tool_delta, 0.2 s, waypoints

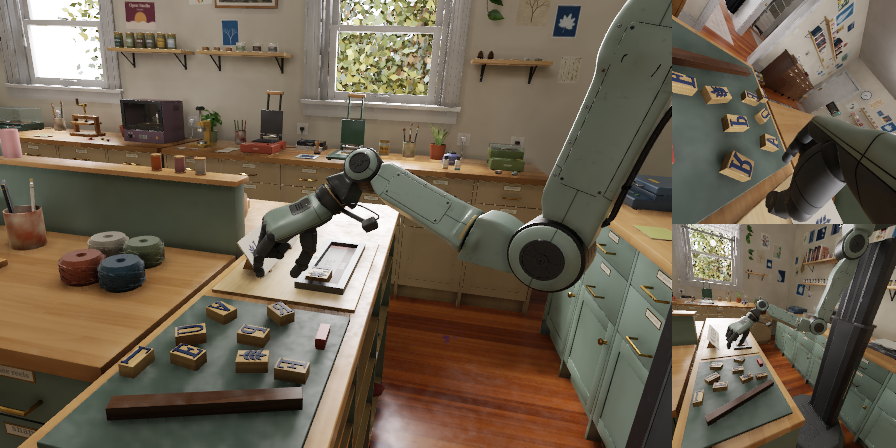R -99 352 777, -24 94 22, -91 -15 -38, 32, tips 20 21 149, 19 91 150, 8 52 89, -14 48 79. Base. Camera 1305, 1 31 95, 100 -4 0

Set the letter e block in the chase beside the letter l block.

R526535498495502482500t500500500i500500500m500500500r500500499 B500500500
